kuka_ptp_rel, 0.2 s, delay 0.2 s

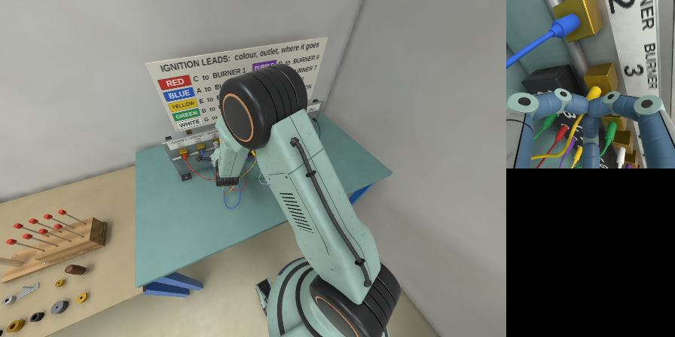R joints -19 36 120 30 -51 35, 611 112 987, 91 -9 -40, 20 -75 63, 2, tips 0 -11 132, 4 2 132, -10 6 132. Torso joints 301. Base. Camera 40 181 1547, 57 -24 -78, -38 -92 0

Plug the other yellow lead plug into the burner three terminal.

PTP_REL {A1 0.07, A2 0.25, A3 -0.67, A4 0.10, A5 0.40, A6 -0.25}
GRIP(0.0)
SET_index({index_x -1.2, index_y -1.1, index_z -1.4})
SET_middle({middle_x 2.1, middle_y -1.3, middle_z -2.0})
